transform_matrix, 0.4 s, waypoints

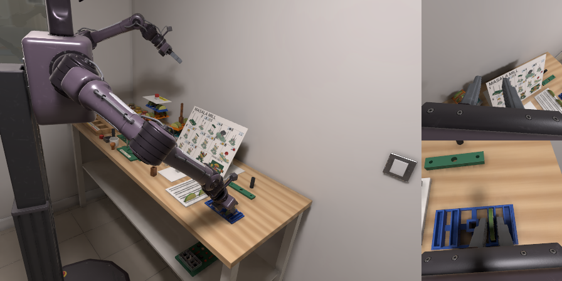R 600 -330 34, 59 16 -79, 27 -96 1, 17. L 618 365 526, 75 -23 -62, -30 -96 0, 37. Base. Camera 49 -1041 721, 47 79 -40, 88 -47 10
right matrix: 0.759 0.271 0.593 0.600 0.217 -0.963 0.163 -0.330 0.615 0.005 -0.789 0.034; gripper: 0.017
left matrix: 0.591 -0.296 0.750 0.618 -0.181 -0.955 -0.234 0.365 0.786 0.002 -0.619 0.526; gripper: 0.037
base: 0.000 0.000 0.000

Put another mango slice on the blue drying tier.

right matrix: 0.757 0.263 0.599 0.597 0.208 -0.965 0.161 -0.327 0.620 0.003 -0.785 0.082
left matrix: 0.591 -0.296 0.750 0.619 -0.180 -0.955 -0.235 0.365 0.786 0.004 -0.618 0.526
